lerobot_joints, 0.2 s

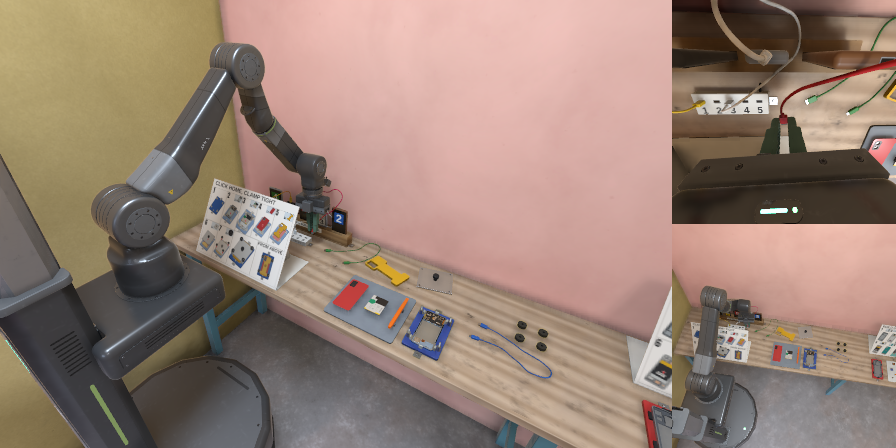R joints 5 57 83 -4 45 -8, 567 -121 85, -8 -4 -100, 10 -99 4, 11. Torso joints 439. Base. Camera -235 -715 711, 72 45 -52, 54 -84 2
{"j1.pos": 5.0, "j2.pos": 57.3, "j3.pos": 82.7, "j4.pos": -4.2, "j5.pos": 44.6, "j6.pos": -7.7, "grip.pos": 10, "t1.pos": 439.4, "forward.pos": 0.0, "left.pos": 0.0, "turn_left.pos": 0.0}

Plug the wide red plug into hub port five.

{"j1.pos": 2.2, "j2.pos": 56.1, "j3.pos": 87.7, "j4.pos": -1.2, "j5.pos": 33.4, "j6.pos": -3.8, "grip.pos": 8, "t1.pos": 439.3, "forward.pos": 0.0, "left.pos": -0.2, "turn_left.pos": 0.0}
